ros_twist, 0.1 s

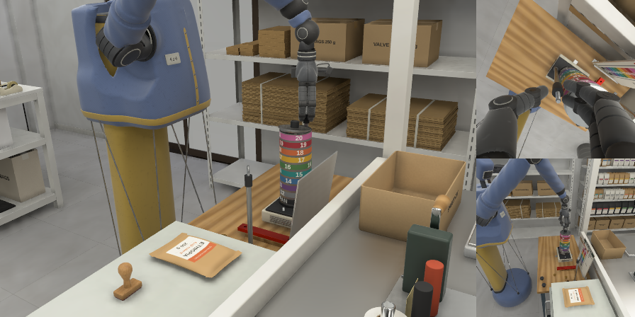R 715 -47 1104, 0 -1 -100, 51 -86 1, 26, tips 0 -25 176, 15 24 178, -15 24 178. Base. Camera 1410 -1474 1556, -53 77 -36, 83 55 -4

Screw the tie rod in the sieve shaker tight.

twist: {linear: {x: -0.003, y: -0.004, z: -0.003}, angular: {x: 0.01, y: 0.06, z: 1.90}}
gripper: {position: 0.026}
thumb: {thumb_x: 0.000, thumb_y: 0.000, thumb_z: 0.000}
index: {index_x: 0.000, index_y: 0.000, index_z: 0.000}
middle: {middle_x: 0.000, middle_y: 0.000, middle_z: 0.000}
cmd_vel: {linear: {x: 0.000, y: 0.000}, angular: {z: 0.00}}
